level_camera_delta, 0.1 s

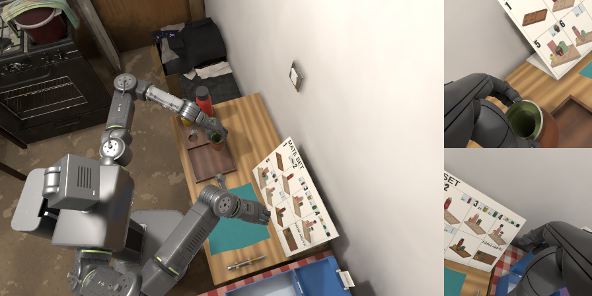R 53 885 211, 0 100 0, 100 0 -3, 81, tips 13 -10 103, 18 89 104, 3 90 105, -11 90 102, -24 88 86. L -68 1133 611, 3 98 -20, -99 1 -12, 49, tips 13 -9 105, 20 -70 105, 6 -71 105, -8 -35 47, -18 -35 42. Base. Camera 1300, -4 90 44, 100 4 0

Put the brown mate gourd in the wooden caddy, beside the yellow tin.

R500500500500500500500 L435503505499524501485t502474495i499514499m500513498r500500500l500500500 B500500500
